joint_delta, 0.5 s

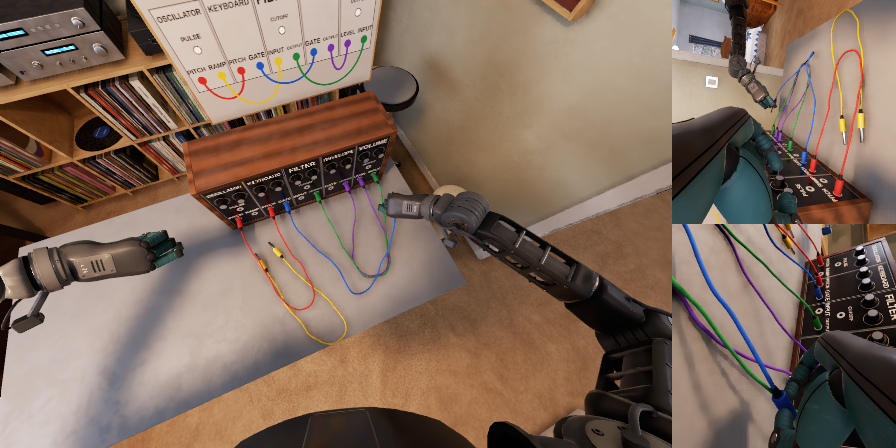R joints 21 61 -41 119 -119 39 124, 508 -200 917, 61 -5 -79, 7 100 0, 2, tips 17 34 106, 18 58 109, 6 44 64, -10 42 57. L joints 85 112 -89 136 128 -45 -107, 381 328 1078, 65 -10 -75, 14 99 -1, 14, tips 17 -27 107, 17 -67 108, 6 -43 75, -10 -40 66. Torso joints 457. Base. Head -5 68. Camera 217 -5 1516, 37 -3 -93, -8 -100 0

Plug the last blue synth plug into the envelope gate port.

R613369450460573628397498t500505497i501493497m500501499r500500500 L500500500500500500500501t500500500i500500501m499500499r500500500 B500500500
